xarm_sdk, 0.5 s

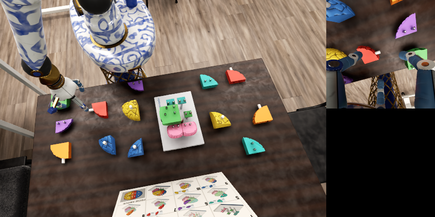R 251 -235 873, 1 0 -100, -91 -43 -1, 94, tips 0 -55 147, 48 28 146, -47 28 146. Base. Camera 707 -29 1566, -36 14 -92, 43 90 -3
arm.set_servo_cartesian([251.5, -235.2, 873.1, -179.2, -0.1, -64.8])
arm.set_gripper_position(562)
arm.move_thumb(0.0, -55.0, 146.6)
arm.move_index(47.6, 27.6, 146.5)
arm.move_middle(-47.5, 27.6, 146.5)
base.move(0.0, 0.0, 0.0)

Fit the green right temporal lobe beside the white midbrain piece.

arm.set_servo_cartesian([168.6, -325.3, 844.2, -179.7, -0.4, -99.0])
arm.set_gripper_position(561)
arm.move_thumb(0.0, -54.8, 146.6)
arm.move_index(47.8, 27.8, 146.5)
arm.move_middle(-47.8, 27.8, 146.5)
base.move(0.0, -0.2, 0.0)
